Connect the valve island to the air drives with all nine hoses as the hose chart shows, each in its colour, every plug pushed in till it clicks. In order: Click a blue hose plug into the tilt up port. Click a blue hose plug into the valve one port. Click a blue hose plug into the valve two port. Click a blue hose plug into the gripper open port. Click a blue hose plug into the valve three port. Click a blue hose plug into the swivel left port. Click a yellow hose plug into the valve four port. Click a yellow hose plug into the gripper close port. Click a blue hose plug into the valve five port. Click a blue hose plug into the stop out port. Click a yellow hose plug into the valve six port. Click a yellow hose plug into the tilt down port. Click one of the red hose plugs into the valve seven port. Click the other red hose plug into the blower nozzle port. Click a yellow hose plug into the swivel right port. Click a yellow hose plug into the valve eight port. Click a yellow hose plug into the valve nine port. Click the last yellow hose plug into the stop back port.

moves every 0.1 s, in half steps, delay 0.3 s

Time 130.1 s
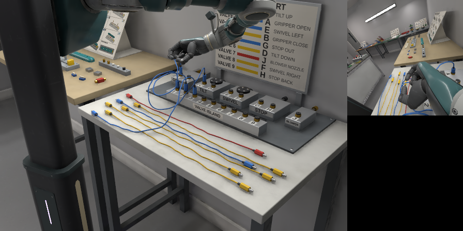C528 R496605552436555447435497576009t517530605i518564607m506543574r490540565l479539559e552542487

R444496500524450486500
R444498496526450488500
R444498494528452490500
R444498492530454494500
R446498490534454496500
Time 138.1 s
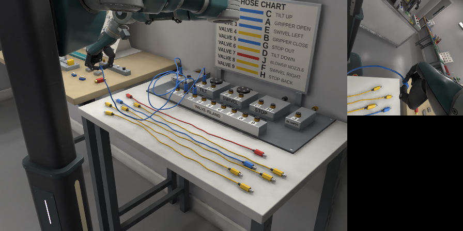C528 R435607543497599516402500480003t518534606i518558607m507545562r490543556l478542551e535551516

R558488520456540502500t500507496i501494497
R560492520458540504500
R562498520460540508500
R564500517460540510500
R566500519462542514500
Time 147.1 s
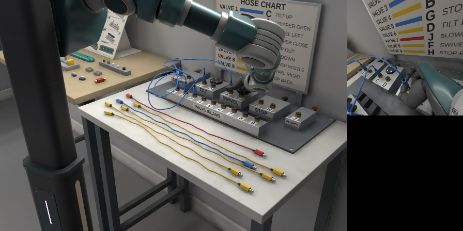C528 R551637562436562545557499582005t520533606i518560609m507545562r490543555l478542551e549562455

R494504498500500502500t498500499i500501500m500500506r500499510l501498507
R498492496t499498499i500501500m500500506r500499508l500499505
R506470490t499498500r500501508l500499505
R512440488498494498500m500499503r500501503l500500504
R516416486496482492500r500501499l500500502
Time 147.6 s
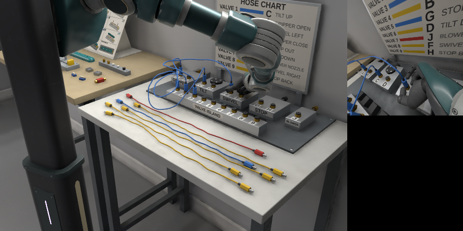C528 R551636561436562545557499582014t518527607i517568608m507544568r490539563l479539555e549562455

R506408488492468484500m500500501r500500498
R490414492490458478500r500500498l500500499
R470430496490454472500t500501500i500499500
R450452496490452470500t500505498i500495498m500500499r500500498l500500498
R438468496494450470500t500502500i500498500m499500500r500500499l501500500
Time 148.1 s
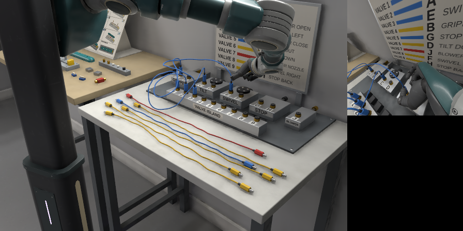C528 R554621559434567535546499589016t517526607i517569608m507543574r490540567l479539560e553549453

R434478499496450470500t500504499i500497499r500500499l500500499
R434486499500450470500t501508497i501493497m500500497r500500497l500501498
R434488501502452472500t500499500i500499500m500500501r499500500l500500501
R436490499506452472500t500503499i500495499m500500499r500500499l500500499
R436492499508450472500t499496502i499503502m500500502r500500502l500500501
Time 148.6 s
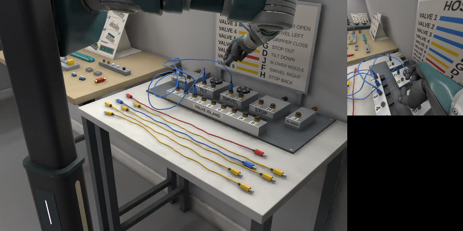C528 R542609557447584502503499600011t517529606i517566607m506544574r490540566l479539559e555540456

R438496498510450472500t500498501l500500501
R438496498514452474500
R438496498516452476500
R440494498518452476500
R440494498520452478500
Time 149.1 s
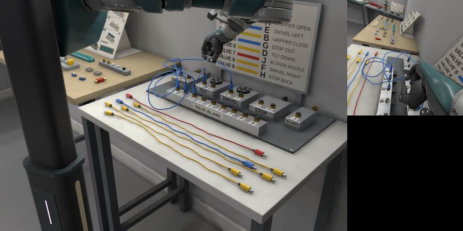C528 R527608557474596489459499591009t517530606i518564607m506543573r490540566l478539559e555539463

R440496498522452480500
R440498496522450484500
R440500496524450486500
R438500496526452488500
R438498496528452490500
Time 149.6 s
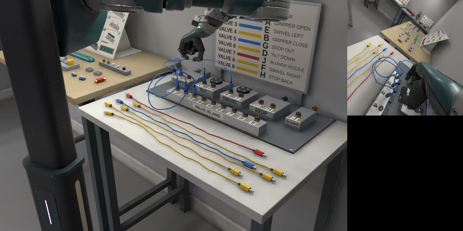C528 R512607557498600500423499564010t517529606i518565607m506544574r490540566l478539560e555539468

R438498496528452492500
R438500496528452494500
R436502497528452498500
R436506495528450500500e496514516
R436512497528450502500
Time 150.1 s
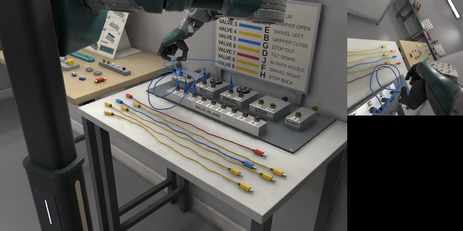C528 R498607557505597522404498527010t517529606i518565607m506544574r490540566l478539560e555542473

R436520497528452506500
R438532496528452508500
R442542494526450510500
R448556496524448512500
R454570496524448514500
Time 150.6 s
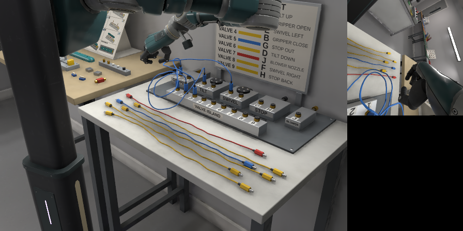C528 R479609558487587548403498477010t517529606i518565607m506544574r490540566l478539560e553548478

R460578498518456510500
R466584498508468504500
R472578498502482500500
R476564498
R484540496500498500500
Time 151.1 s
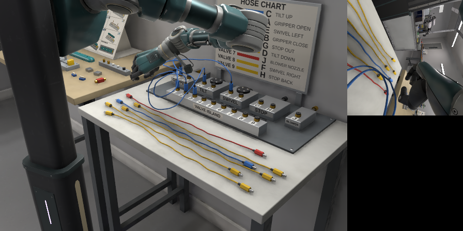C528 R465625557456572553422499437010t517529606i518565607m506544574r490540566l478539560e546564485

R492516496
hold
R498500500
hold
R498508502
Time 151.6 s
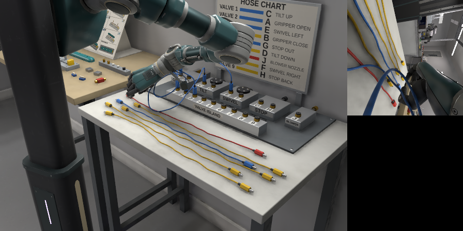C528 R460639557451572550428498431010t517529606i518565607m506544574r490540566l478539560e540572490

R500524504502498498500
R502538506502496498500
R500544506502496498500
R498540504500498498500
R498530502
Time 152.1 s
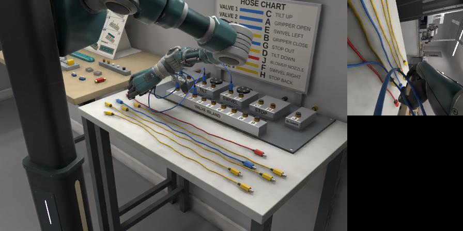C528 R461641557451572550428499430010t517529606i518565607m506544574r490540566l478539560e539573490

R498520498
hold
hold
R498498500
hold
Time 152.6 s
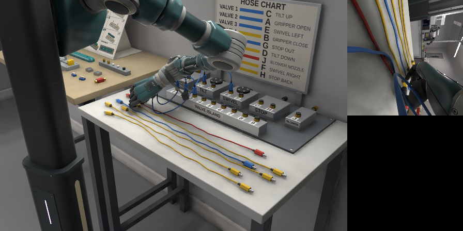C528 R461651558451572549429500429010t517529606i518565607m506544574r490540566l478539560e535577492

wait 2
R498500500
R498508500
R498510500
R498506498
R498506498t500503501i500497501
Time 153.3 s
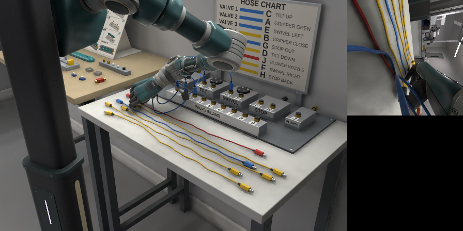C528 R461651558451572549429500429010t517529606i518565607m506544574r490540566l478539560e535577492

Rt501504501i501496501
Ri501495501
R498506500t501503500i501495500
Ri501495500
Rt501502500i501495500
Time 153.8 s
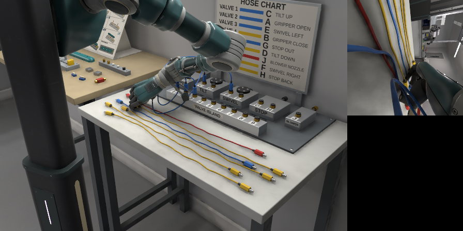C528 R461652558451572549429500429007t517532606i518563608m506543574r490540566l478539560e535578492

Rt501498500i500499500
Rt501506496i501492496m500500499r500500498l501500498
Rt502514492i502486492m500500497r500500497
Rt503518491i504483490l501500497
Rm500500497r500500497l501500497
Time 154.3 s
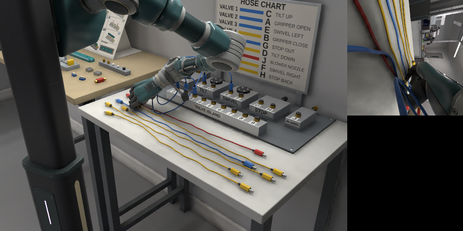C528 R461651558451572549429500429004t517533606i518560608m506543574r490540566l478539560e535578492

Rt503517491m500500497r500500497
Rt503517490i504483490m500500497r500500497l500500498
Rm500500497r500500497l500500498
Rm500500497l500500498
R500502498t503518490m500500497r500501497l500501498
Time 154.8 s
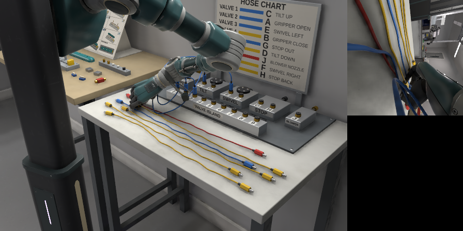C528 R461652558451572549429500429002t517534606i518559607m506544569r490540562l479539555e535578492

R500478498
R502448496500502498500i504482489m500500497l500501498
R504418494494514492500t502516490i504484491m500501498r500501498
R506406490486528486500t501512493i502488494m500501498l500501498
R506404490480538484500t501509495i502491495
R504410490474546484500t500509495m500501499r499501499l500501499
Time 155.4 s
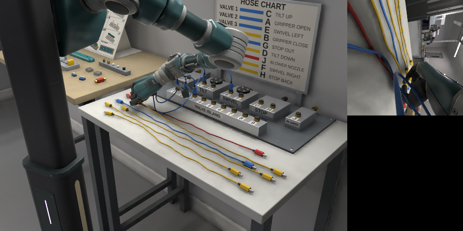C528 R462646558452572549429500430002t518534607i518558608m506544565r490541558l479540552e537575491

R504416492470548484500t500510495i502490495r499502499l500501500
R506422492470548486500
R510428494468548490500t501512494i502488494r500501500
R514434494466548492500t502514492i503487492
R520440494466548494500t502516491i503485491e510452500
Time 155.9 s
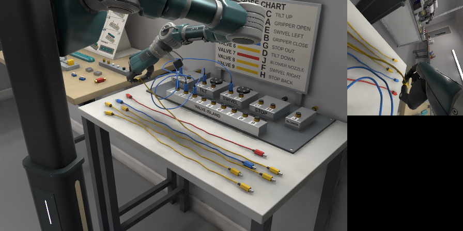C528 R465623556479587545409500458003t518534607i519558608m506545562r490542556l478542550e547557490

R526448494466548496500t501511494i502489494e512454492
R532458496466548500500t501509495i502491495e512464484
R538468496468548504500
R544480496468548506500
R546488496468548508500
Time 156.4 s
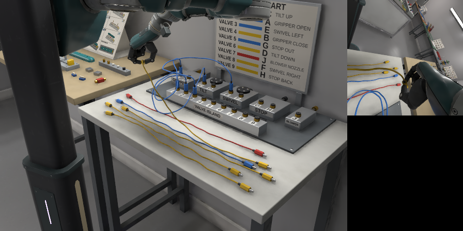C528 R471606553500598521400500500003t518534607i518558608m506545562r490543556l478542551e550543490

R548496498468548510500
R548500498470548514500
R550502498472548516500
R552502496474546518500
R554502496476546522500
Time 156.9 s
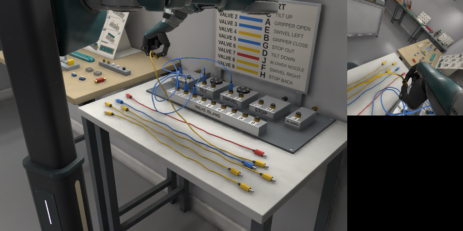C528 R483601552496599491410500544003t518534607i519558608m506545562r490543556l478542551e553538482

R556504496478548524500
R560506496480548524500
R562508494482548526500
R564508491484548528500
R566512489488548528500
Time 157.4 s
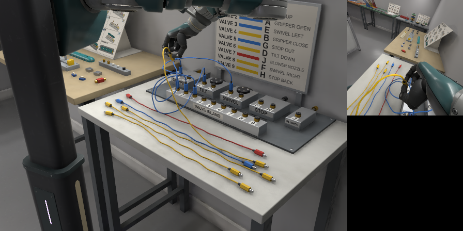C528 R497602550469592475437499578003t518534607i519558608m506545562r490543556l478542551e555539470

R568520489492548530500
R570530487494548530500
R570542485496548530500
R566554485498546528500
R556568486500538518500t500510495
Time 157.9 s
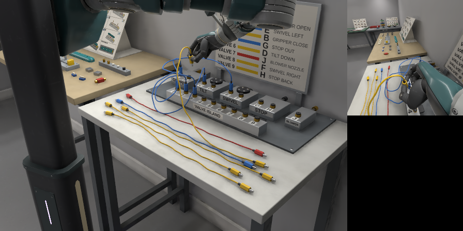C528 R514604548437576486478499597003t518534607i519558608m506545562r490543556l478542551e555541456

R546574488502526508500
R532564492500514502500t501512493i502489493
R520548494t501514492i502487492
R508524496t502516491i503485491
Rt501511494i501489494
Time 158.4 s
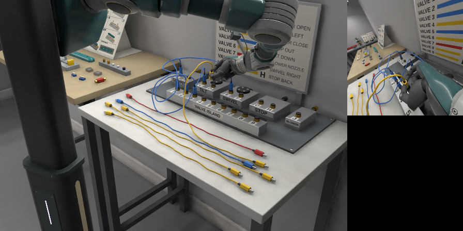C528 R531620546422562512514500599003t518534607i519558608m506545562r490543556l478542551e553547449

Rt501509495i499491495
hold
hold
hold
hold
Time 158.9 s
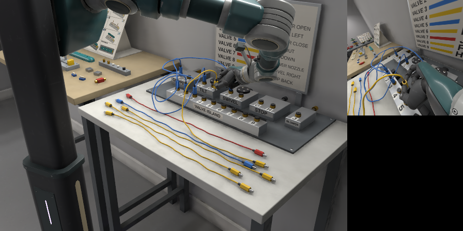C528 R535626545422562513517500599002t517534607i520557608m506545562r490543556l478542551e553550451

hold
hold
hold
R480504502500500494500
R464508504498500490500
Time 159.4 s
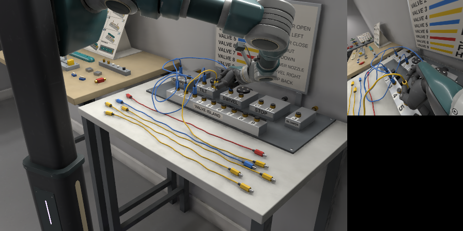C528 R535626545422562513517500599003t517534607i519557608m506545562r490543556l478542551e553550451

R454512506496500486500
R456516506496502486500
R466516504
R478516500500500496500
hold
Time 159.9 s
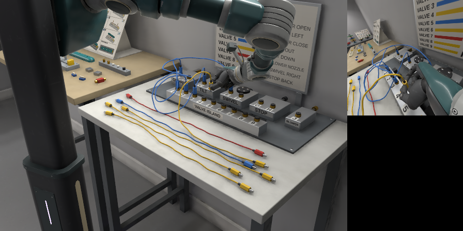C528 R529628546426567512517501599003t517534607i519557608m506545562r490543556l478542551e553549451

R496502500
hold
hold
R496498498
R496498496
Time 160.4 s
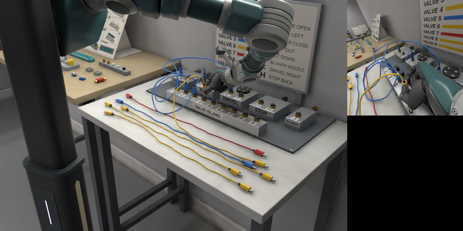C528 R524632547429570512517501599003t517534607i519557608m506545562r490543556l478542551e553551452

R496500496
R496504498
R496508502
R496508504
R496508502
R496508498
